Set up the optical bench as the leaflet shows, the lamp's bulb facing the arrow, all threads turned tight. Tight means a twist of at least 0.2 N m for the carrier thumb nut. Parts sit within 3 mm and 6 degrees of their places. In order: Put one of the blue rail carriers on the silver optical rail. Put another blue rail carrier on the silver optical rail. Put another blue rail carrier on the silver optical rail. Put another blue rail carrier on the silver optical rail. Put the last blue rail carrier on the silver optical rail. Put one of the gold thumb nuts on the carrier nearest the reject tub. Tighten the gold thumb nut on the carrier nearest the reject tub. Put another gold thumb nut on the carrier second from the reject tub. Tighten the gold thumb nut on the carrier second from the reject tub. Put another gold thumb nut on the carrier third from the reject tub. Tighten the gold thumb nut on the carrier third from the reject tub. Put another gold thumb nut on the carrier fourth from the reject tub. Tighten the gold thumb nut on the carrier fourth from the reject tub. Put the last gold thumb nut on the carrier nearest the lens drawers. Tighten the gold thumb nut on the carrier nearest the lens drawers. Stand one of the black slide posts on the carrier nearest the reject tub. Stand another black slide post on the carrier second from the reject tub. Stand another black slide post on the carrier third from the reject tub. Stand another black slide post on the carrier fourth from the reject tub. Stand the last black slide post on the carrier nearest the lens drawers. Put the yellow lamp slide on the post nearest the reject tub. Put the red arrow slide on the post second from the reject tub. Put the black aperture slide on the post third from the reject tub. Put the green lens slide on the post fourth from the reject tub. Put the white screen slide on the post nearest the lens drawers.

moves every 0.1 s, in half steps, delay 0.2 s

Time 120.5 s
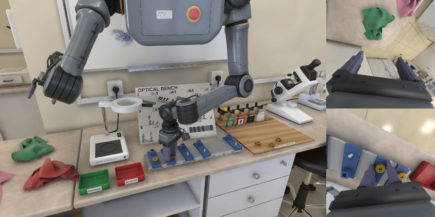C523 R504630426500600500456500410035e578558455 L351578471444582492435450443094e422539395

R498498499500388500500
R498500499498390499500
R501500498498390499500
R501500498498388499500
R499500502500388500500
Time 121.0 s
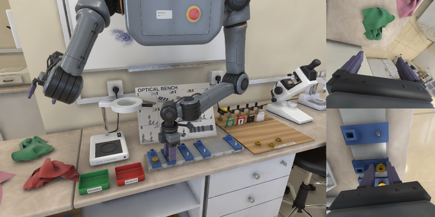C523 R504630426500600500559500419035e579559467 L351578471444582492435450443094e422539395

R500498500499388502500
R500500500498388499500
R501500498498388499500
R498500499498390499500
R499500502500388500500
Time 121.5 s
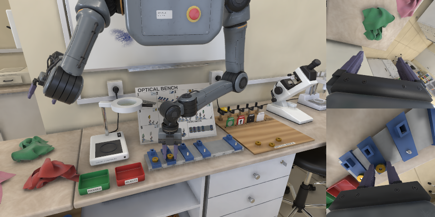C523 R504630426500600500599500515035e580558472 L351578471444582492435450443094e422539395

R500500500500388500500
R500500500500388500500
R501500498498388499500
R500500500498388499500e485502500
R500500500500388500500
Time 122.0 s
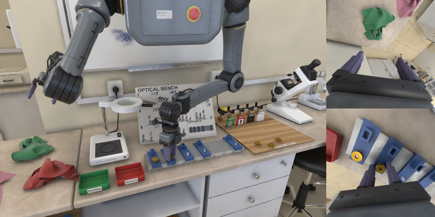C523 R504630426500600500533500594035e576558475 L351578471444582492435450443094e422539395

R501500498500388500500
R498500499500388500500e470500504
R498500499501388498500
R502500501501392498500
R500500500500406500500
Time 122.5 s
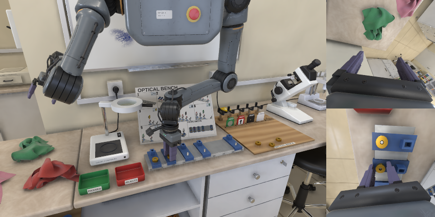C523 R504630426500600500440500580035e570559477 L351578471444582492435450443094e422539395

R500500500500424500466
R500502500499458498500
R500502500499488498500
R501500498
hold
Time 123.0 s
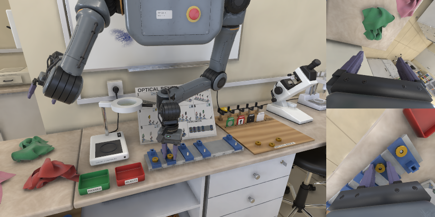C523 R504630426500600500403500525027e559558481 L351578471444582492435450443094e422539395

hold
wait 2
R499498498500532500500
R499498498500566500500e543506479
R499498498500590500500
R498498499500606500500
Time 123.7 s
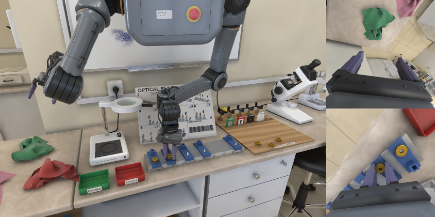C523 R504630426500600500409500541026e563558479 L351578471444582492435450443094e422539395

R500498500500612500500
R500498500500614500500
R500498500500614500500
R500498500500614500500
R500498500500614500500
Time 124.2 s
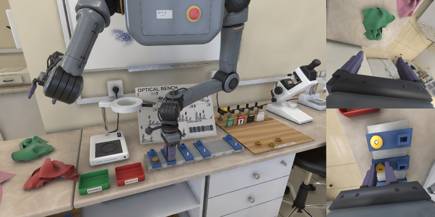C523 R504630426500600500487500599026e574558475 L351578471444582492435450443094e422539395

R500498500500614500500
R500498500500614500500
R500498500500614500500
R500498500500612500500
R500498500500612500500
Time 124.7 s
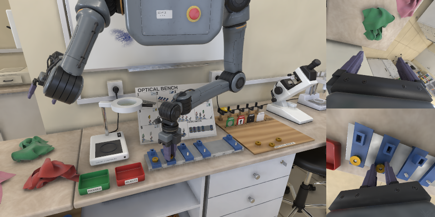C523 R504630426500600500582500557026e579558473 L351578471444582492435450443094e422539395

R500498500500612500500
R500498500500612500500
R500498500500612500500e501502475
R500498500500612500500
R498498499500612500500
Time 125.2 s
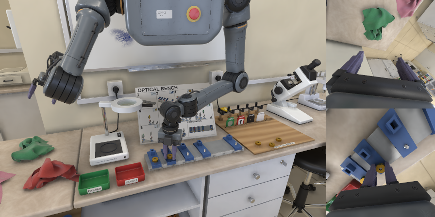C523 R504630426500600500589500454026e580558469 L351578471444582492435450443094e422539395

R498498499500612500500
R498498499498614499500
R498498499498612499500
R498498499500612500500
R498498499500612500500
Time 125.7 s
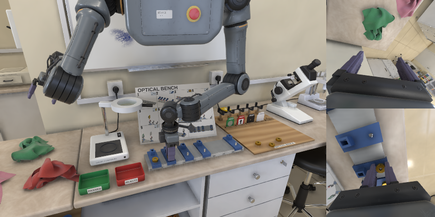C523 R504630426500600500501500400026e579559460 L351578471444582492435450443094e422539395

R498498499500612500500
R498498499499612502500
R498498499499612502500
R498498499500612500500
R498498499500612500500
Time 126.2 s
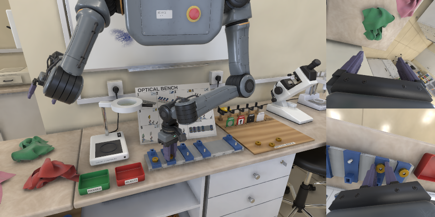C523 R504630426500600500412500452026e579556442 L351578471444582492435450443094e422539395

R500498500500612500500e501474432
R500498500500612500500
R500498500500612500500e495470438
R500498500500612500500
R500498500500614500500e489468445
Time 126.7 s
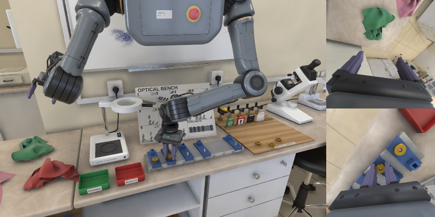C523 R504630426500600500417500555026e578548422 L351578471444582492435450443094e422539395

R500500500500616500500
R500500500500610500500e481466449
R500500500500596500500
R500500500500578500500
R498498499500544500500
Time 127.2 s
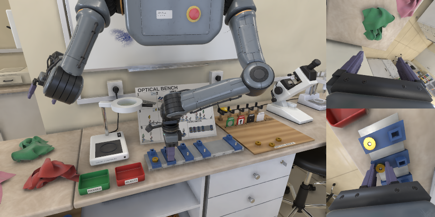C523 R504630426500600500507500600027e574539408 L351578471444582492435450443094e422539395

R500498500500516500500
Re501502504
hold
hold
hold
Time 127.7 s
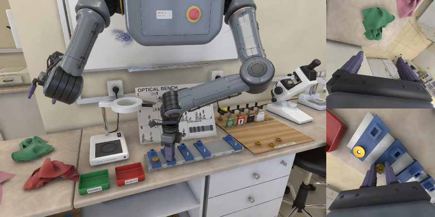C523 R504631426500600500534500594026e572537406 L351578471444582492435450443094e422539395

hold
hold
hold
hold
R500498500500500500510
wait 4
R500498500
R504488501500498500500
R508470502500494500500
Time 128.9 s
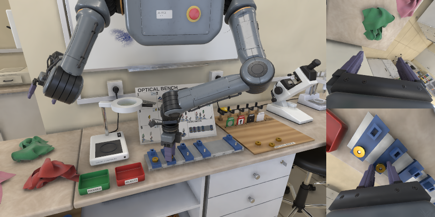C523 R504630426500600500534500594036e572537406 L351578471444582492435450443094e422539395

R529466508500478500500
R561476519500452500500
R589488529500434500500e597510540
R607494532501424498500e615506555
R613498534501420498500e625492566
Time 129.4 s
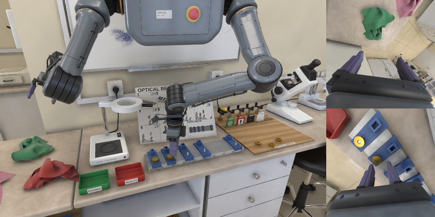C523 R513624429499600500509500600036e586537409 L351578471444582492435450443094e422539395

R611500533500418500500e629478574
R612502536500420500500e629464582
R612502536500420500500e623450589
R612500536500420500500e615434595
R611500533500420500500e603424598
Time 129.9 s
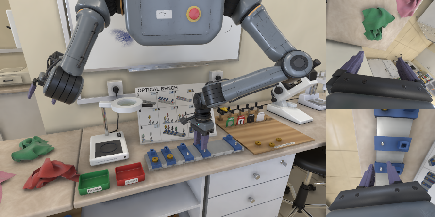C523 R544623438500600500437500578036e621529430 L351578471444582492435450443094e422539395

R611500533500420500500
R612500531498420499500
R611500533498420501500
R611500533499420502500
R613500534500420500500
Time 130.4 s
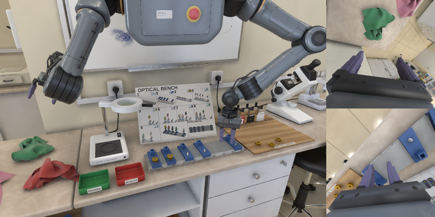C523 R576623447500600500401500511036e644507455 L351578471444582492435450443094e422539395

R612500531498420499500
R611500533500420500500
R613500534500420500500
R611500533500420500500
R611500533500420500500
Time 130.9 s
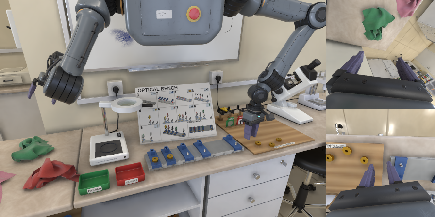C523 R607623455500600500422500438036e649488471 L351578471444582492435450443094e422539395

R611504533500422500508
R607508532500422500500
R590510527500432500500
R565510520501450498500
R536508512501470498500
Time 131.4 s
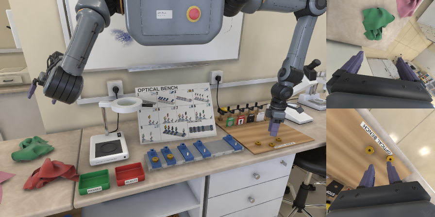C523 R637624464500600500486500401044e649480476 L351578471444582492435450443094e422539395

R513504504
hold
hold
R500500500500500500500
R500504500
R500524500
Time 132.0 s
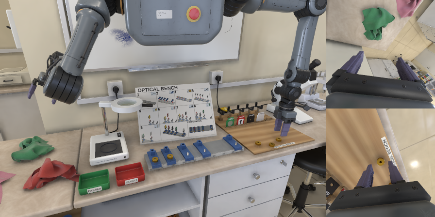C523 R644626466500600500504500400044e649481475 L351578471444582492435450443094e422539395

R500544500
R498546499
R500536500
R500520500
hold
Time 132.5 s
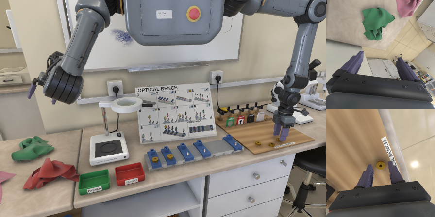C523 R644634466500600500505500400044e649490471 L351578471444582492435450443094e422539395

hold
R502498501500500500460
R502500501500500500460
R500500500500500500460
hold
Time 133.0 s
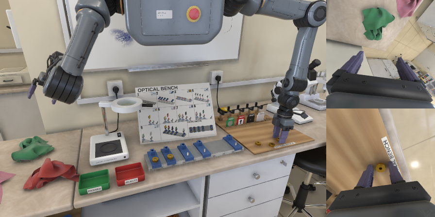C523 R644636466500600500505500400044e649490471 L351578471444582492435450443094e422539395

hold
R500500500500500500468
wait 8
R502502501
hold
hold
R490488497499488498500
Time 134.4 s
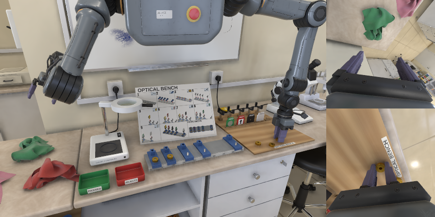C523 R644636466500600500505500400026e649490471 L351578471444582492435450443094e422539395

R477474492497470497500
R459472484491450495500
R443474480485432494500
R436476478483424495500
R436476478482422497500
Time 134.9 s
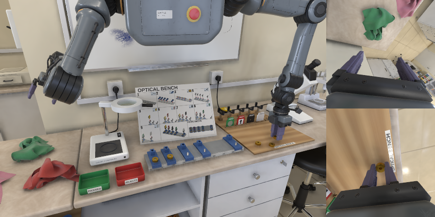C523 R636630463505600494540493409026e649486473 L351578471444582492435450443094e422539395

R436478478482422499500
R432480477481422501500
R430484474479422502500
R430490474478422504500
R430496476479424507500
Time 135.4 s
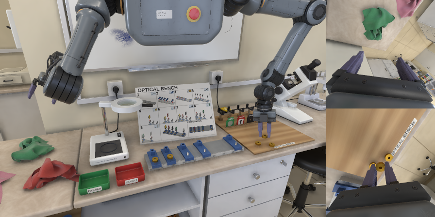C523 R617624457514598483591480463026e649490472 L351578471444582492435450443094e422539395

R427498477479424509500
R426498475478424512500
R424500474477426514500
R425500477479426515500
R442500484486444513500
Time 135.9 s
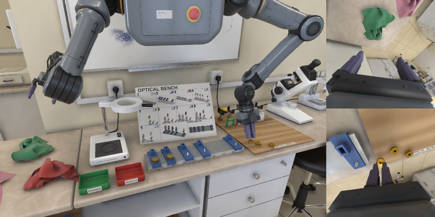C523 R597623450520595476592490537000e644506469 L351578471444582492435450443094e422539395

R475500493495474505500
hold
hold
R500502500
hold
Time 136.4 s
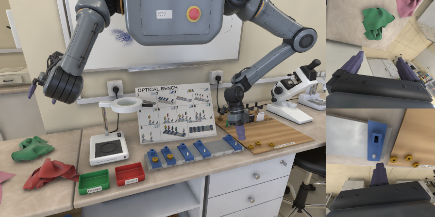C523 R590623449521595476580498560000e641513468 L351578471444582492435450443094e422539395

hold
R510500501502490507500
R518502503504478514500
R530502504509466519500
R535504508512458524540
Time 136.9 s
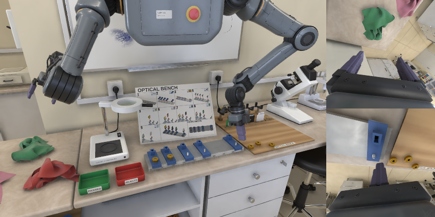C523 R591624449518596478575501567000e643509468 L351578471444582492435450443094e422539395

R539506509516454525540
R540506511518452524540
R535506510517458519540
R523506507513470514534
R512502503509484507500
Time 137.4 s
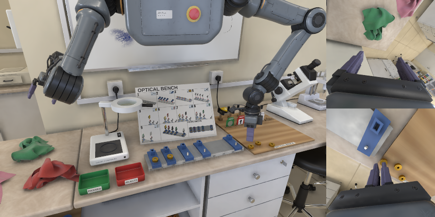C523 R601625451503600496541502591025e648496469 L351578471444582492435450443094e422539395

hold
hold
R500502500500500500500
hold
R498516499
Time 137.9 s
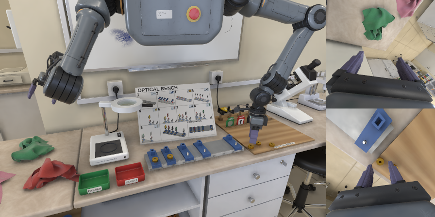C523 R603626451500600500534500594044e648495469 L351578471444582492435450443094e422539395

R498538499
R500548500
R500542500
R500526500
hold
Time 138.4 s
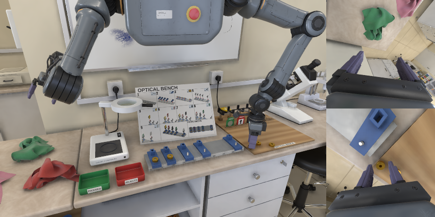C523 R603635451500600500534500594044e646502466 L351578471444582492435450443094e422539395

hold
R502500501500500500460
R500500500500500500460
R500500500500500500460
hold
hold
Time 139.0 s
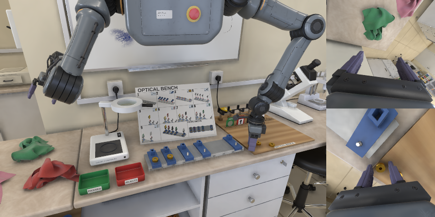C523 R603636451500600500534500594044e646503466 L351578471444582492435450443094e422539395

R500500500500500500465
hold
hold
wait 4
R489476495490488493500
R471452486479474486500
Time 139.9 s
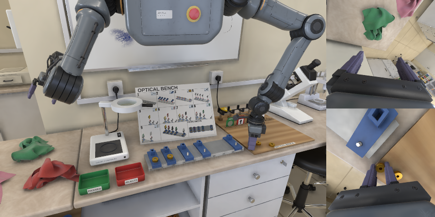C523 R603636451500600500534500594026e646503466 L351578471444582492435450443094e422539395

R438446478475450487500
R409452470474432490500
R411470475482440497500
R430490482491456504500e473554523
R444498484494464507500e468552547
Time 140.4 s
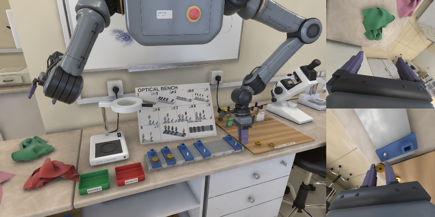C523 R585624446513598484490517598026e643509468 L351578471444582492435450443094e422539395

R447500489495466505500e466552547
R435500482494462507500e453560547
R419500477497450512500e433572560
R408500478498442514500e419578560
R394500476500436515500e397588548
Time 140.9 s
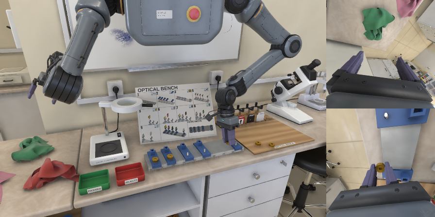C523 R567624441512598485452519586026e631525483 L351578471444582492435450443094e422539395

R380500470503426518500e375594529
R370502468505422518500e366592502
R372500468508422517500e365580477
R395498475509436513500e386558468
R424500483508454508500e416536468
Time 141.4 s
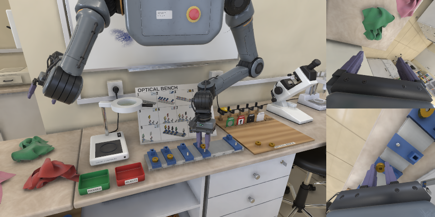C523 R534624434503600496406504534026e597549489 L351578471444582492435450443094e422539395

R459500491505474504500e452520478
Re482506491
R500500500500498500500
hold
hold
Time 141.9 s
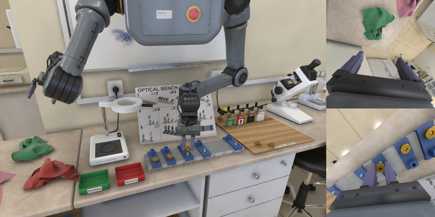C523 R524624432500600500401500512026e585555485 L351578471444582492435450443094e422539395

R500506500
R500516500
R499518502e469496531
R501516502e470496527
R500514500e473498522
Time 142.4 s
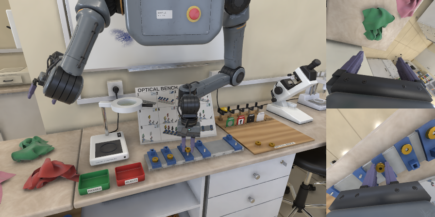C523 R523627432500600500401500512026e580554490 L351578471444582492435450443094e422539395

R500514500e474496520
R500510500e482496514
Re493498504
hold
hold
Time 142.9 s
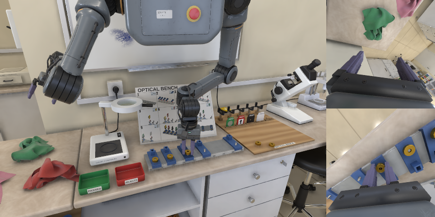C523 R524629432500600500401500512026e575553494 L351578471444582492435450443094e422539395

R499504502500532500500e495500505
R499504502500566500500e504500501
R500504500500590500500
R500504500500608500500
R499504502498614499500
R499504502498614499500
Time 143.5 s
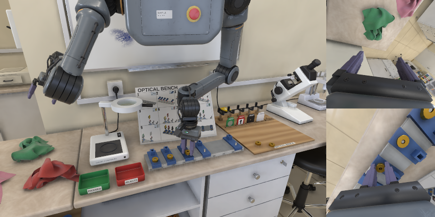C523 R524629432500600500414500552026e578554492 L351578471444582492435450443094e422539395

R499504502500614500500
R499504502501616498500
R499504502501616498500
R499504502500614500500
R499502502500614500500
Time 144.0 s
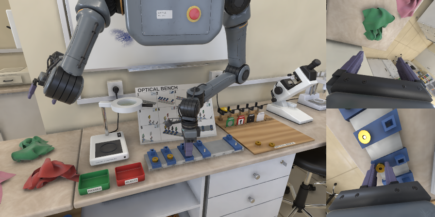C523 R524629432500600500516500599026e591552487 L351578471444582492435450443094e422539395

R499502502500616500500
R499502504500616500500
R499502504501614498500e517502469
R499502504500614500500
R499502504500614500500
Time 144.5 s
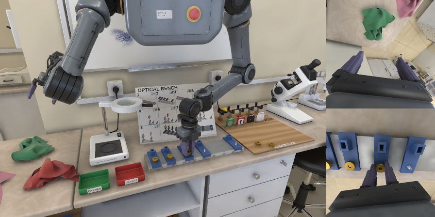C523 R524629432500600500595500531026e595552483 L351578471444582492435450443094e422539395

R499502504498612499500
R499502504500612500500
R499502504501614498500e505506452
R499502502500614500500
R499502502500612500500
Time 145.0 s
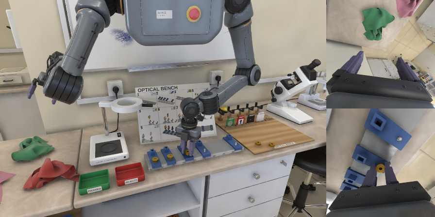C523 R524630432500600500572500430026e597553474 L351578470444582492435450443094e422539395

R499502502498612499500
R499502502500612500500
R499502502500612500500
R499502502500612500500
R499502502500612500500
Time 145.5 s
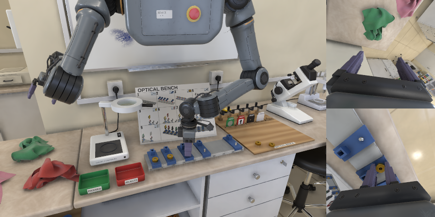C523 R524630432500600500472500404026e598553455 L351578471444582492435450443094e422539395

R499502502500612500500
R499502502500612500500
R499502502500612500500e499476429
R499502502500612500500
R499502502500612500500
